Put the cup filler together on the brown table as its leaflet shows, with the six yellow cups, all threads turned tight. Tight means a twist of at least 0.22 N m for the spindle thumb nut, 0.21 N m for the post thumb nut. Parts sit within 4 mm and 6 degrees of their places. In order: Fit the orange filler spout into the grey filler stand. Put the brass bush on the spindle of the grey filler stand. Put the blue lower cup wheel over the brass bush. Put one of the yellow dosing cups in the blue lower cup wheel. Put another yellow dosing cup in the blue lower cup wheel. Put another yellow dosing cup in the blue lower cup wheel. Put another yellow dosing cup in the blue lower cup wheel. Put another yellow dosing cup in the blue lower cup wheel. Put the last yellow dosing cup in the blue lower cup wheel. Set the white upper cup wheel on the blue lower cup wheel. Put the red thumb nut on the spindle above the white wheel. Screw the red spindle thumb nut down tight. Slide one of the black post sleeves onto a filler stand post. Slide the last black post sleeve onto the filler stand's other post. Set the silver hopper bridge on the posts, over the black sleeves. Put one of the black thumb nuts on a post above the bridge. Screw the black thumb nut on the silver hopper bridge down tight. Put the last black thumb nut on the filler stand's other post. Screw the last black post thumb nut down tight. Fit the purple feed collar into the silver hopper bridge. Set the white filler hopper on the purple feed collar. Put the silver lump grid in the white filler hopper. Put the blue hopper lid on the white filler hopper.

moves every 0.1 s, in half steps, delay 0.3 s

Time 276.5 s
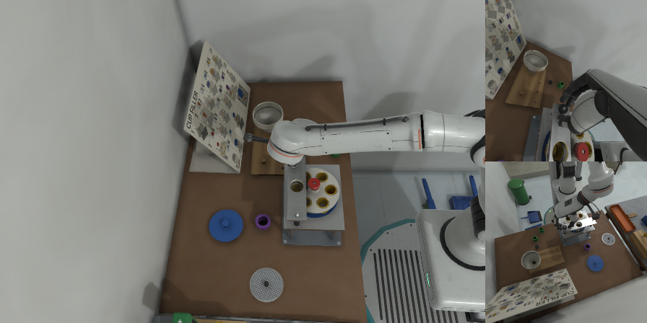C557 R515741409500600500543500590033t520539676i534593678m509594678r486558587l469557577e605656356

Rt501499500r500500503l500500502
Rt499503500i500498500r500499503l501498502
Rt499509498i499496499m500498499r500500499l501499499
Rt499513497i499494498m500495498r500500496l501501496
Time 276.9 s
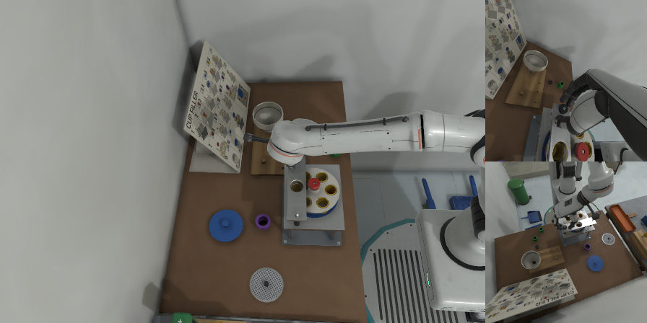C557 R515741409499600500543500590035t524537676i534593678m509593678r486558591l469557582e605656356

Rt498500500i500502500m500501500r500500502l501500501
Rr500500503
Rt499493502i501504501r500500503l500500503
Rt499494502i500503501m500502501r500500501l500500501
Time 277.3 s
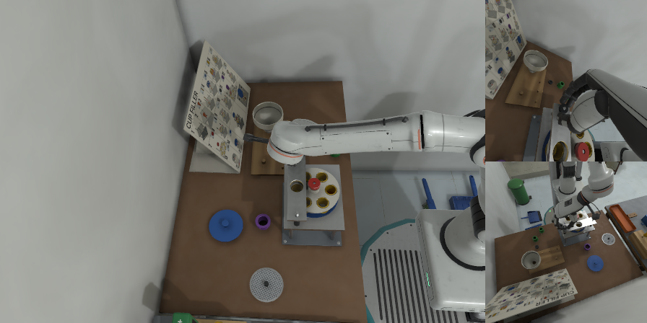C557 R515741409500600500543500590024t523545675i533589677m509591677r486558590l470556581e605656356

R502484500t500491501i500505500m500505500
R504462504t500491501
R507454529500496500500t500496500m500503500
R514466564500492500500t500501499
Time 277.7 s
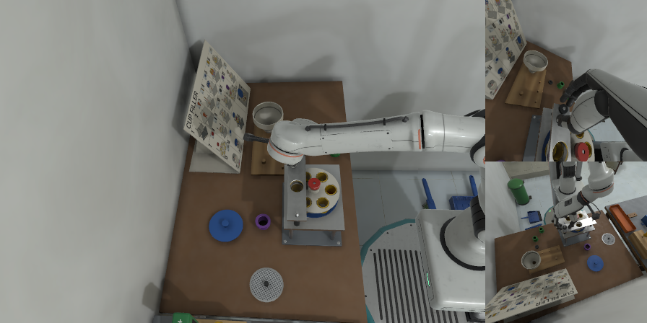C557 R515741409500600500543500590034t521538677i534594678m509594678r486557593l470556584e605656356

R520498586500486500500
R521528595500482500500
R521550593500480500500t500501500
R521560591502480500500
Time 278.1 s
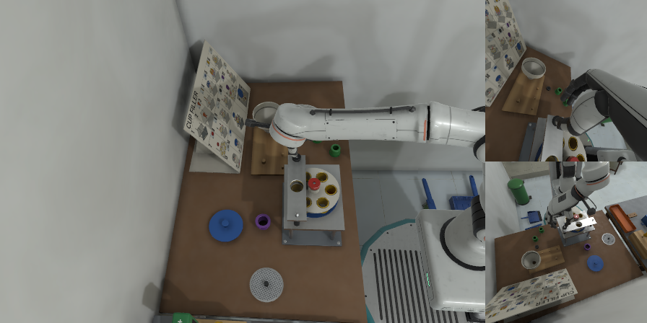C557 R517734418500600500539500592043t521534677i534598678m509598678r486557594l470556585e607655357

R522564585502478502500
R520568580504478502500
R519572574504480502500
R517580570502480502500
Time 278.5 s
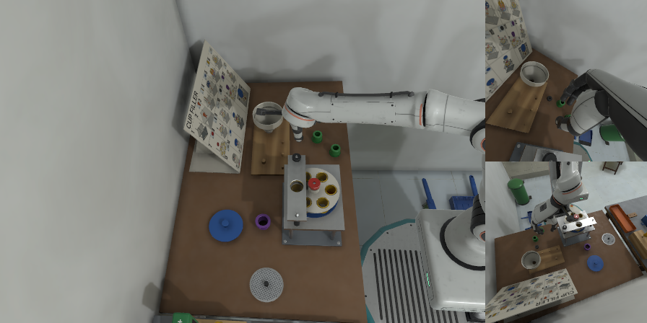C557 R521745438501600498524501597042t521535676i534598678m509598678r486557594l470556585e608656362

R513588556502480502500
R510592537504482502500
R508582521504488502500
R505564509504494502500
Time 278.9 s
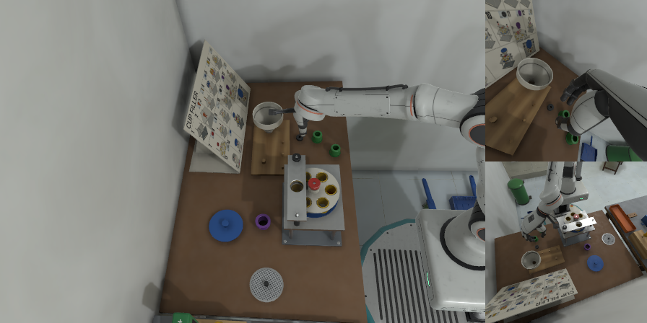C557 R525762454502600498508502600042t521535676i534598678m509598678r486557594l470556585e607657369

R502536500
R500514496502498502500
hold
R502498500
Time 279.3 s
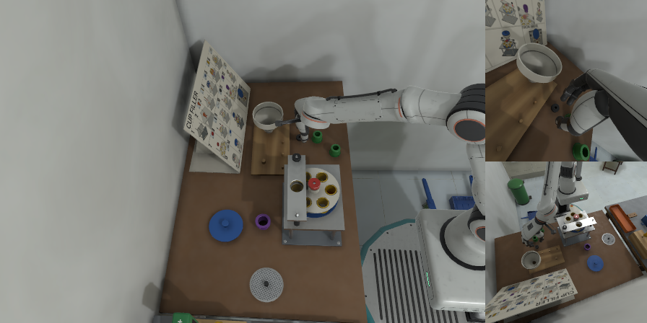C557 R526778459501600499500501600042t521535676i534598678m509598678r486557594l470556585e603660374

hold
hold
R495506506
R491516513500502502500
R491530513
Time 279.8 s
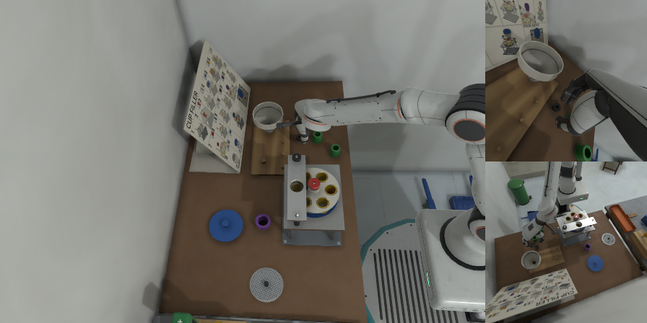C557 R526779459501600500499500600042t521535676i534598678m509598678r486557594l470556585e603661374

R495536508t500502500i500498500m500498500
R498532504t500504500i500496500m500495500
R500522500t500504500i500496500
R502510498i500499500m500499500
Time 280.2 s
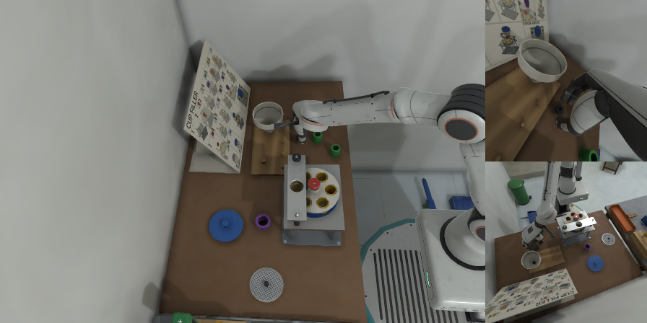C557 R524784461500600499500501600042t521535676i534598678m509598678r486557594l470556585e600663377

R502502498i500499500m500499500
Rt500502500m500499500
Rt500507498i500497499m500496499r500500497l500500497
Rt501512497i499494499m500494498r500500496l501500496
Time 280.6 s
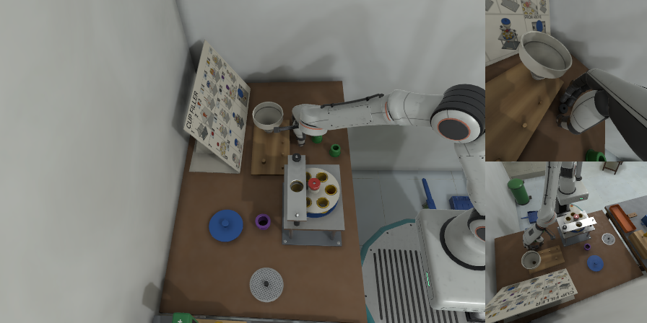C557 R524788461500600500500500600034t522539676i534594678m509594678r486557594l470556585e598665378

Rr500500496l501501496
Rm500497499r500500496l501501496
Rt500505499i500496499m500497499r500500496
Rr500501496l501501497
Ri500496499m500497500r500501496l500501497
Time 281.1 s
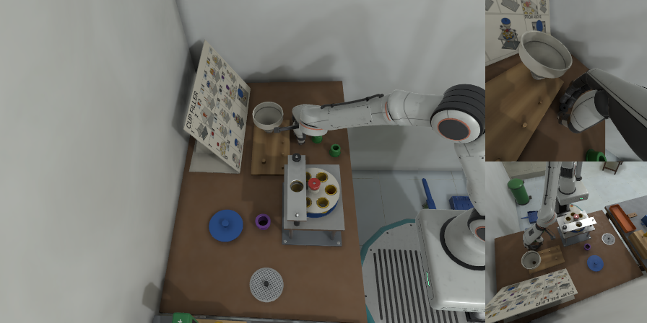C557 R524788461500600500500500600021t522547674i533590677m509589676r486557590l470556581e598665378

Rt501506499m500497500r500501496l500501497
Rr499501496l500501497
Rt501507499i499496500m500496499r499501497l500501497
R500496498i499495499r499502498
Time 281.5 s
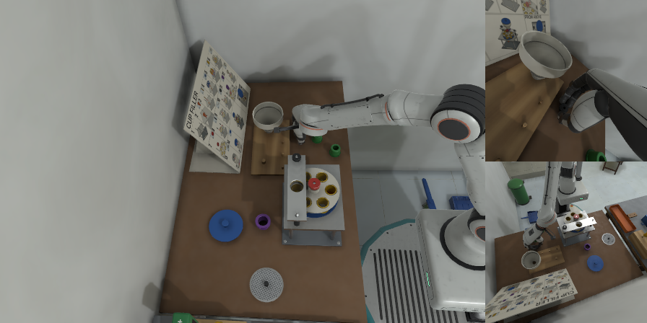C557 R524788461500600500500500600020t522547675i533589677m509588676r486558585l470558577e598665378

Rt501508498m500495499r500502498
Rt501509498i499494499
Rr500502499
hold
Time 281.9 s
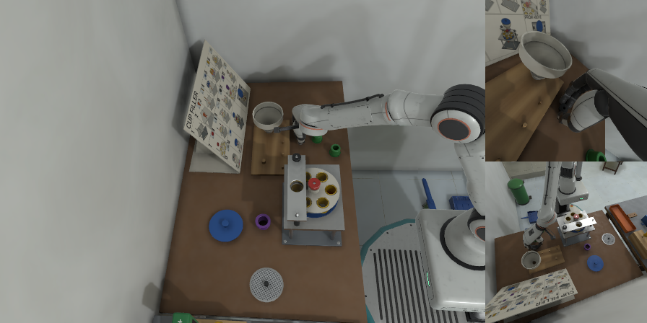C557 R524788461500600500500500600020t522547675i533589678m509588677r486559581l469559573e598665378

R502486500
R502462498
R500434496
R501414494500496500500
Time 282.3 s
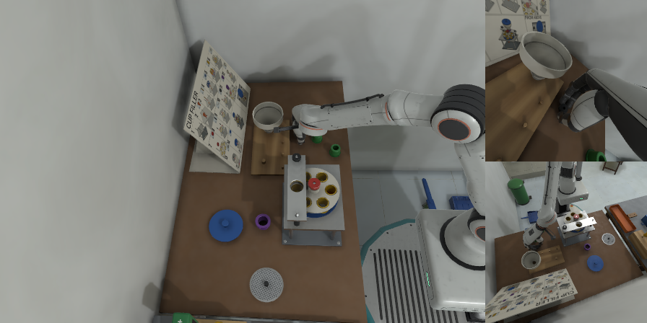C557 R524788461500600500500500600019t522547676i533588678m509587678r486561580l469559572e598665378

R501400490500494500500
R500396484500494500500
R499396472500492500500
R498398462498492500500
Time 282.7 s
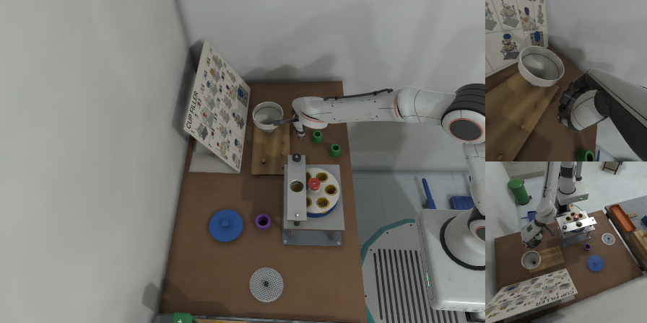C557 R524775461500600500499500600019t522547676i533588678m509587678r486561580l469559572e603661375

R495406449498492500500
R492416435498490498500
R494428421498490498500
R493442411498490500500
